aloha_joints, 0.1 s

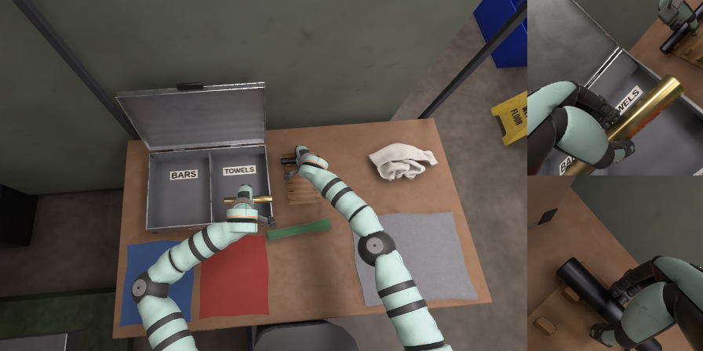R joints 92 13 -97 27 94 -49 58, 729 -60 869, 3 0 -100, 100 0 3, 28, tips 12 18 105, 18 58 106, 4 58 106. L joints 68 47 -47 106 78 -108 96, 563 133 977, 2 0 -100, -100 0 -2, 15, tips 12 -27 104, 17 -54 105, 3 -55 105. Torso joints 234. Base. Camera 307 109 1891, 34 -3 -94, -9 -100 0
[1.185, 0.822, -0.816, 1.857, 1.355, -1.879, 1.676, 0.19, 0.012, -0.027, 0.104, 0.017, -0.054, 0.105, 0.003, -0.055, 0.105, 1.611, 0.235, -1.698, 0.464, 1.632, -0.848, 1.013, 0.34, 0.012, 0.018, 0.105, 0.018, 0.058, 0.106, 0.004, 0.058, 0.106, 0.234, 0.000, 0.000, 0.000]

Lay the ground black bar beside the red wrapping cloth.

[1.188, 0.823, -0.815, 1.858, 1.360, -1.882, 1.678, 0.00, 0.015, -0.047, 0.095, 0.017, -0.038, 0.099, 0.003, -0.050, 0.103, 1.610, 0.235, -1.701, 0.467, 1.627, -0.844, 1.018, 0.30, 0.012, 0.022, 0.104, 0.018, 0.059, 0.106, 0.004, 0.060, 0.105, 0.234, 0.000, 0.000, 0.000]
